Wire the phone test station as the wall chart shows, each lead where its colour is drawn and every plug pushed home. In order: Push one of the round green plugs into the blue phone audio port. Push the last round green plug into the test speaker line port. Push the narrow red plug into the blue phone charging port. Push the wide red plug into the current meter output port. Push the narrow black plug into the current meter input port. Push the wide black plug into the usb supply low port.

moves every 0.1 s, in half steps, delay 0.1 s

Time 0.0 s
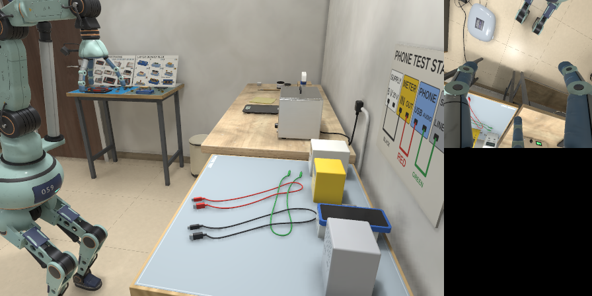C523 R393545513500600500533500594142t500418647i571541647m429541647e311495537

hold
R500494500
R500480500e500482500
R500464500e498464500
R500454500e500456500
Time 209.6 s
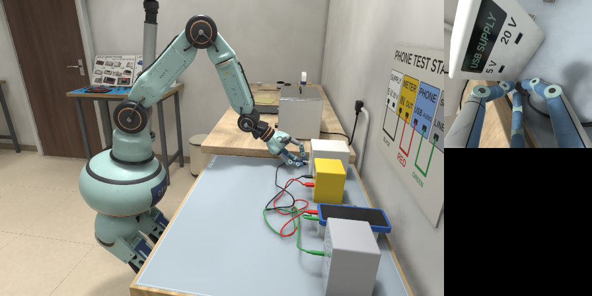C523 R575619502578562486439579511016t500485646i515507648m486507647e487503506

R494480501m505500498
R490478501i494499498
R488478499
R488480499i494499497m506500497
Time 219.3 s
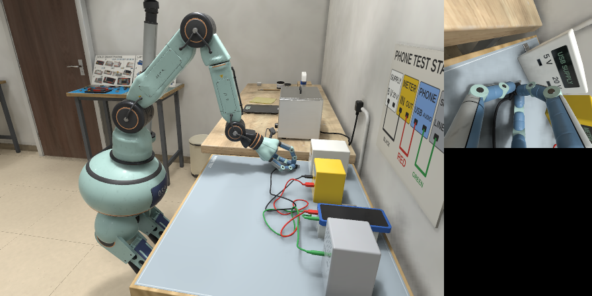C523 R566618494584554494519460410005t500486643i505503639m491508642e486502499

hold
R500500500498502498500m501498499
R500500500t500501499
hold
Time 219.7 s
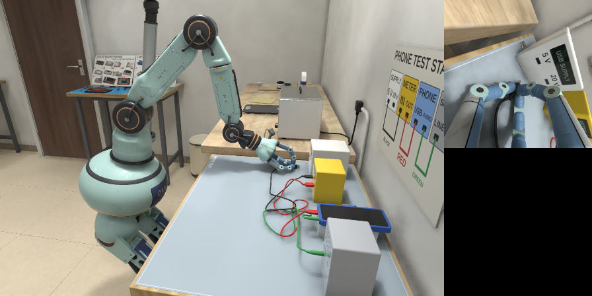C523 R565618493586550488514457411005t500486643i505503639m491507642e487504501

Rm502498499
Rt500498500i503501501m499500500
Rt500497500m498500500
R500498500t500497500
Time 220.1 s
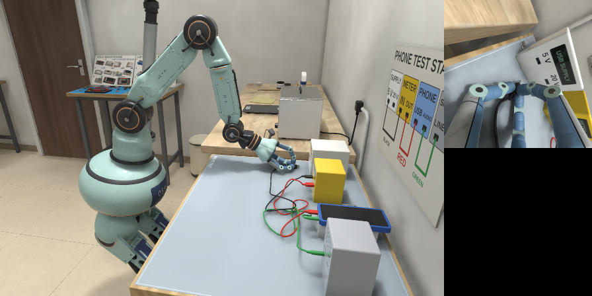C523 R565618493586550488513457411007t500485643i507503639m491507642e487504501

Rt500499500i501501500m498501500
R502498500t500497502i506504503m495503502
Rt500495503i509506505m493503504
R500500500t500495503i509506506m493503504
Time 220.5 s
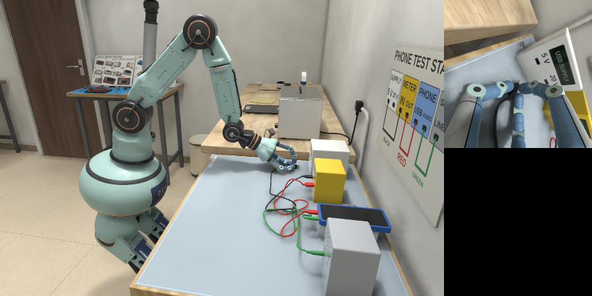C523 R566618493586550488513457411012t500483643i509505640m488508642e487503501

Rt500496502i507504504m494502503
hold
R500500500500502498500t500501500i500500501m500499500
R498500500500506498500t500505498i495497498m505497498
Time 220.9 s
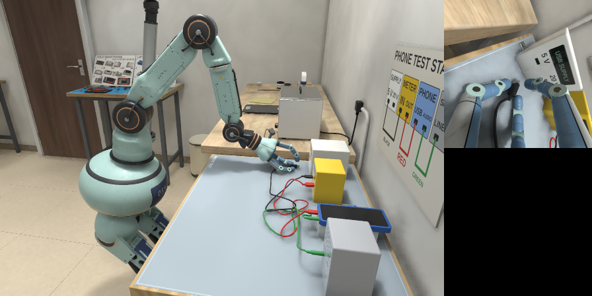C523 R566618493586550488513457411028t500478647i519511646m481511646e487503501

R496502502500510500500t500505500i497498500m504498500
R496504502500512502500t500501500i499499500m501500500
R496506500500510500500t500507497i491495496m509495496
Rt500501500i499500500m500500501
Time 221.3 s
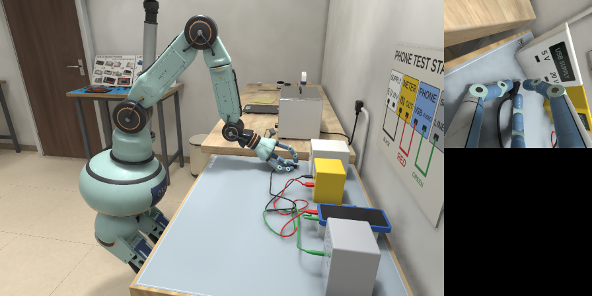C523 R565618493585550482507457410021t500482646i516509646m484509646e488504503

Rt500506498i493496497m507496497
Rt500508497i491495495m509494495
Rt500497502i503502502m497501502
Ri507504504m494503504
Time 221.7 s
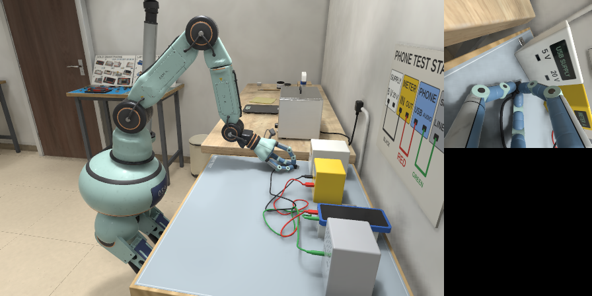C523 R565619493585550481505457410006t500487644i508505642m491506643e488504503

Rt500494503i509505505m493503504
Rt500497501i504502502
Rt500504500i496498500m503498500
R502502500m504497500
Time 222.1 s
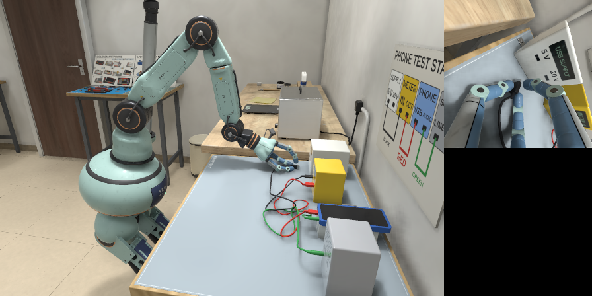C523 R565619493585550481505457410019t500483646i516509647m486509647e488504503

Rt500505500i495497500m505497500
Rt500505500i495497500m505497500
Rt500499500i495497500m501499500
Rt500499500i495497500m500499499
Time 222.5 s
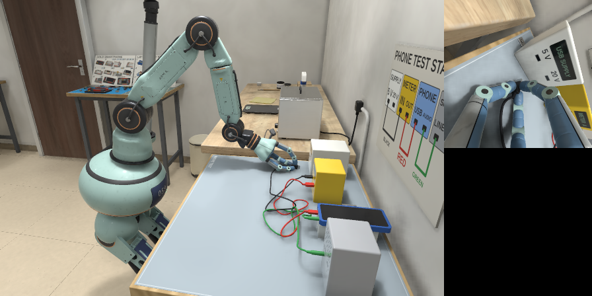C523 R565619493585550481505457410008t500488647i510506647m489507648e488504503

Rt500504498i497498498m505496497
Rt500507498i495497496m508495496
Rt500506498i497498497m507496497
R500502498t500504498
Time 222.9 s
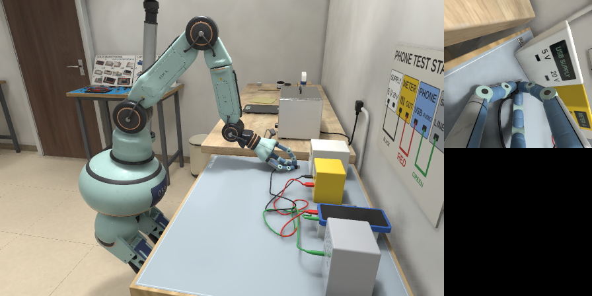C523 R565619493585550481505457410006t500488647i508504646m490506647e488504503

hold
R500502500
R500502500
hold
R500502500i496498498m506495497
Rt500505498i495498497
Rm506495496
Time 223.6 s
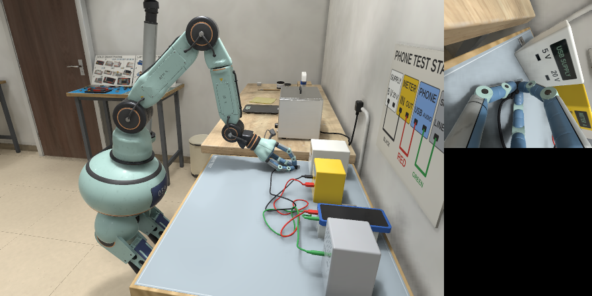C523 R565619493585550481505457410006t500488647i508504646m491507647e489505503

R500498500
R500492500i495498498
R500484500
R500480500
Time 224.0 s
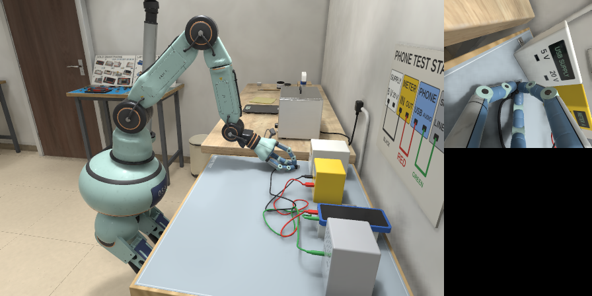C523 R565618493585550481505457410005t500488647i507504646m491507647e488504503

R500478500
R502476500
R500480500
R500486500
